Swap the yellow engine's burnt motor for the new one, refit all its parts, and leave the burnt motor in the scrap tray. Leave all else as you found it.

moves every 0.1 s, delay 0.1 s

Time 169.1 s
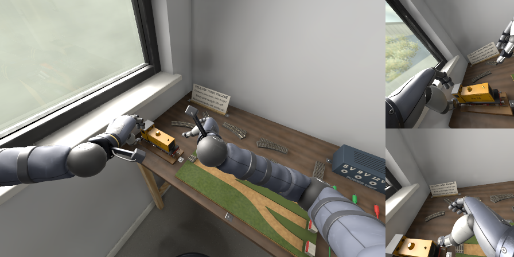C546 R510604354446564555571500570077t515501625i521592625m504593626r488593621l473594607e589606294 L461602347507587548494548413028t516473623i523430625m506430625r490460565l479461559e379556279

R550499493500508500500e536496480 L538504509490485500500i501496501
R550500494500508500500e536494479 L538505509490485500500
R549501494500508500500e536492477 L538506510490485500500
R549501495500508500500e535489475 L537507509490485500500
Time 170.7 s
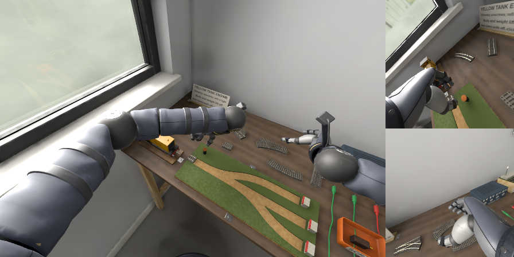C546 R599604345477564573595500530077t515501625i521592625m504593626r488593621l473594607e643567247 L517626358499600501579501439034t515478624i524428626m506429625r490460566l478461560e462568317

R511500499 L501512501
hold
L499500500
hold
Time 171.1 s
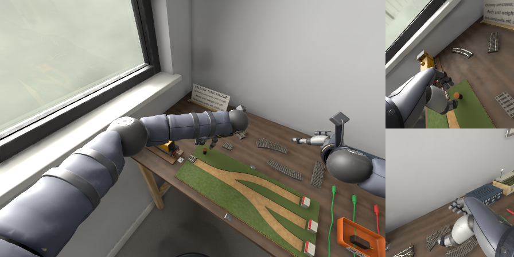C546 R606604344480564574596500527077t515501625i521592625m504593626r488593621l473594607e644561245 L519631359500600500583500444034t515478624i524428626m506429625r490460566l478461560e466571315

hold
L500509500t500499500i500501500
L499517499
L499519499
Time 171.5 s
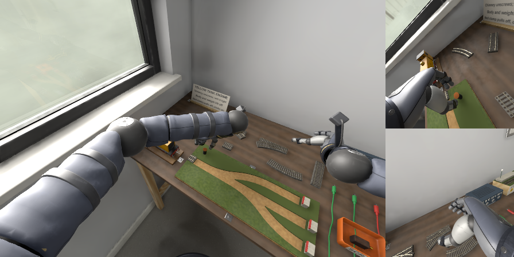C546 R606604344480564574596500526077t515501625i521592625m504593626r488593621l473594607e644561245 L519633359500600500583500444034t515478624i524429626m506429625r490460566l478461560e466572315

L500516500t500495500i500505500m500503501
L500515499t500495500i500506500m500504501
L500513499t500495500i500506500m500505500
L500507500t500495500i500506500m500506500
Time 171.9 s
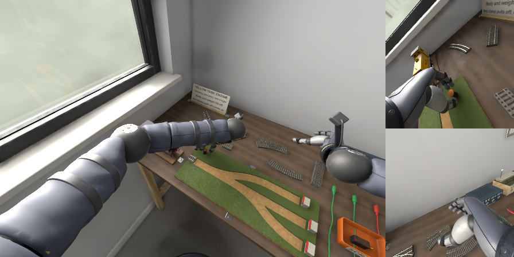C546 R606604344480564574596500527077t515501625i521592625m504593626r488593621l473594607e644561245 L519640358500600500583500444027t515474624i524433626m506431626r490460566l478461560e467576314

Lt500495500i500506500m500506500
Lt500496500i500506500m500505500
Lt500495500i500506500m500506500
Lt500495500i500506500m500506500
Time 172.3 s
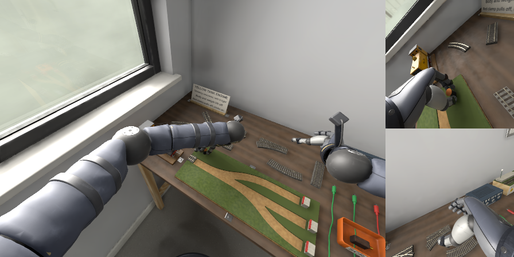C546 R606604344480564574596500527077t515501625i521592625m504593626r488593621l473594607e644561245 L519642358500600500583500444014t515468625i524440626m506438626r490460566l478461560e468577313

Lt500495500i500506500m500506500
Lt500498499i499502499m500502499
Lt501491497i499504498m500504497r500500499l501500499
Lt502484494i498506497m499506496r500500497l501500497
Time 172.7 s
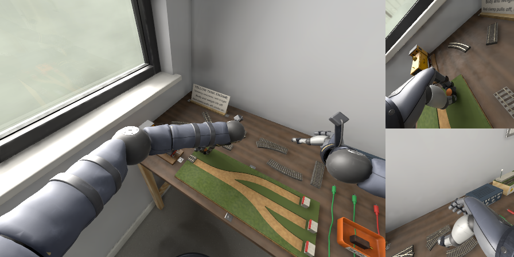C546 R606604344480564574596500527077t515501625i521592625m504593626r488593621l473594607e644561245 L519642358500600500583500444009t515468625i524445626m507442627r490460566l478461560e468577314

Lt502480493i498508497m499508496
Lt502482494m499509496r500500497
Li498509497r500500497l501500497
hold
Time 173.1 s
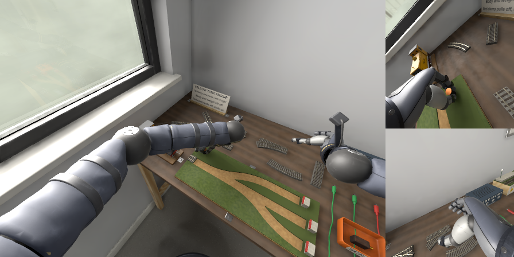C546 R606604344480564574596500527077t515501625i521592625m504593626r488593621l473594607e644561245 L519642358500600500583500444007t515465624i524444626m506442625r490460563l479461557e468577313

Lt501484494r500500497
L500498500r500500497l500500498e501496502
L499489500500497500500e501491503
L498478500500494500500
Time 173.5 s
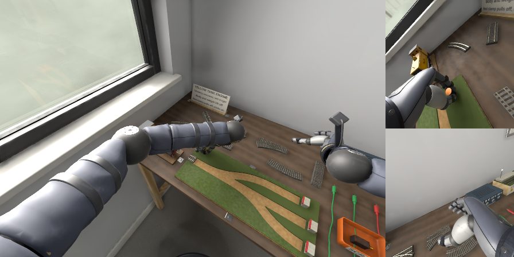C546 R606604344480564574596500527077t515501625i521592625m504593626r488593621l473594607e644561245 L519642358500600500583500444007t515465624i524445626m506442625r491460560l479461554e468576314

L493472500500491500500r499499498l500499499
L486471500500488500500
L474473501500483500500
L464476501500478500500r500499499l500499499e478486507
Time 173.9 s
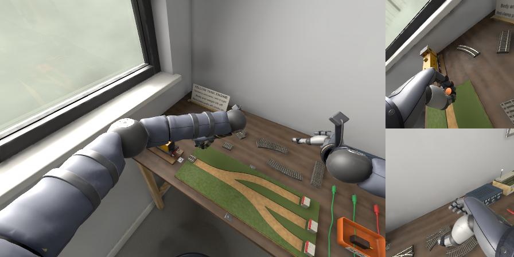C546 R605604344480564574596500527077t515501625i521592625m504593626r488593621l473594607e644561245 L516631358500600500590500456006t515465624i524445626m506442625r490460558l479460552e466572316

L460478501500477500500e476473509
L459478501500477501500e474467507
L459480501499477501500r500498499l500499499e476470505
L461484501499478500500e477474503
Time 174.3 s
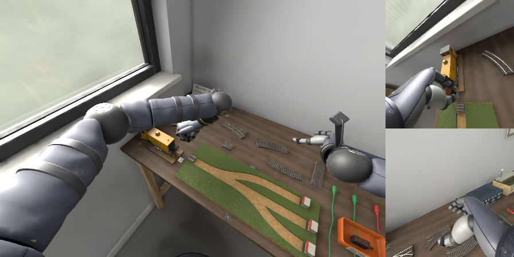C546 R606604344480564574596500527077t515501625i521592625m504593626r488593621l473594607e644561245 L499620359500600501599500488006t515465624i524445626m506442625r490459557l478459552e455562319

L467492502500481500500e481484501
L474500502500484500500e486495500
L479506502499487500500e491497500
L484507503499490500500e495495500
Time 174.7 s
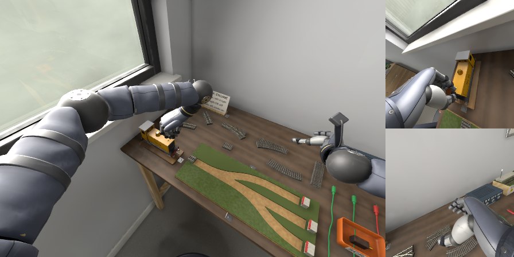C546 R606604344480564574596500527077t515501625i521592625m504593626r488593621l473594607e644561245 L484617359500600500598500518006t515465624i524445626m506442625r490457556l478458551e446555319

L491504502500494500500
hold
hold
hold
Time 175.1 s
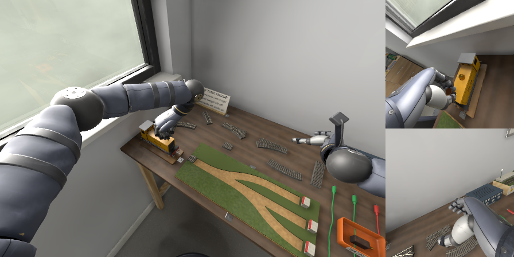C546 R606604344480564574596499527077t515501625i521592625m504593626r488593621l473594607e644561245 L480619360500600500596500528006t515465624i524445626m506442625r490457556l478458551e444553319

hold
L500501499
L500503499e502495501
L500504500e502494500
L500503500e503498501
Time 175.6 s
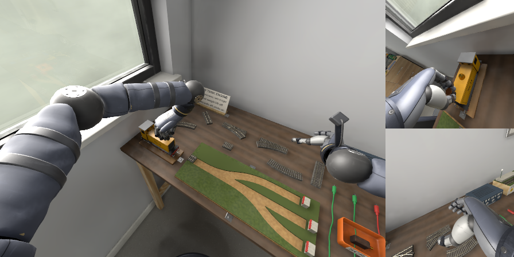C546 R606604344480564574596500527077t515501625i521592625m504593626r488593621l473594607e644561245 L480619360500600500596500528006t515465624i524445626m506442625r490457556l478458551e445552319

L499503500e502501501
L499504500e500501500
L500504500
Lt500484495i498509496
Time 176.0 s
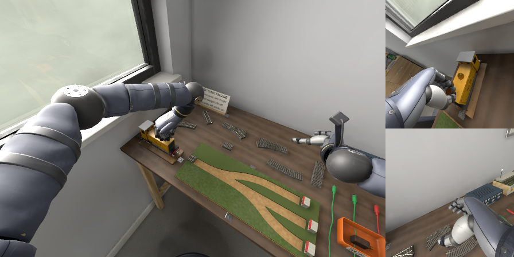C546 R606604344480564574596500527077t515501625i521592625m504593626r488593621l473594607e644561245 L480621360500600500596500528006t515465624i524445626m506442625r490457556l478458551e445552319

L500501500
hold
hold
L500500500500523500500
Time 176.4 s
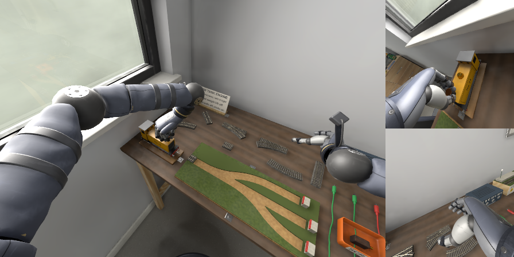C546 R606604344480564574596500527077t515501625i521592625m504593626r488593621l473594607e644561245 L480621360500600500596500528006t514465624i524447625m506442625r490457556l478458551e446553319

L500500500500546500500t501483494i498506497
L499500500500553500500e472480496
L499500500500553500500
L498500500500553500500e464481491
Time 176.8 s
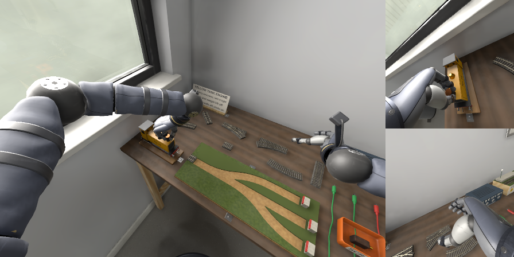C546 R605604344480564574596500527077t515501625i521592625m504593626r488593621l473594607e644561245 L480622360500600500593500463006t514465624i524446625m506442625r490457556l478458551e438547319

L498500501500554500500
L498500501500554500500e460488486
L498500501500553499500
L498500501500553499500e458492480
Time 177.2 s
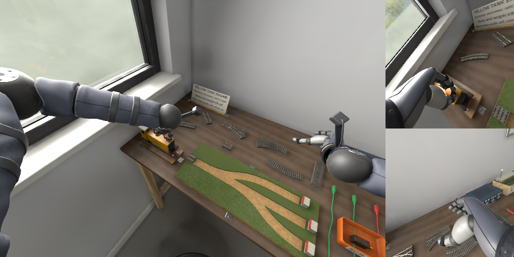C546 R605604344480564574596500527077t515501625i521592625m504593626r488593621l473594607e644561245 L480622360499600499535500406006t514465624i524446624m506442625r490457556l478458551e421540314

L498500502500552500500
L498500502500546500500e474493484
L498500502500540499500e486488489
L498500502500536499500e498481494
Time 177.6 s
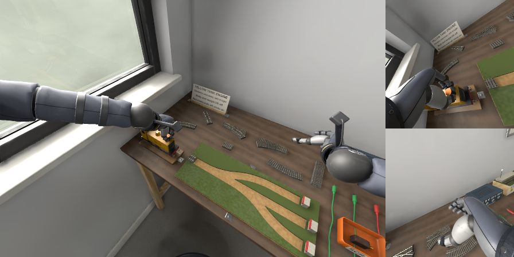C546 R606604344480564574596499527077t515501625i521592625m504593626r488593621l473594607e644561245 L480622359499600499462499408006t515465624i524446625m506442625r490457556l478458551e407537306

L498500502500529499500
L498500503500522499500
L498500504500520500500e494510499
L499500504500520500500e484528497
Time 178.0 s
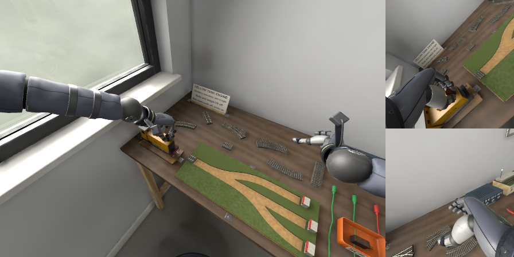C546 R605604344480564574596500527077t515501625i521592625m504593626r488593621l473594607e644561245 L480622359499600500427499432006t515465624i524446625m506442625r490457556l478458551e407530304

L499500504500520499500e485537498
L499500504500525500500e489544499
L499500504499530500500e494548501
L499500504499533499500e503546503
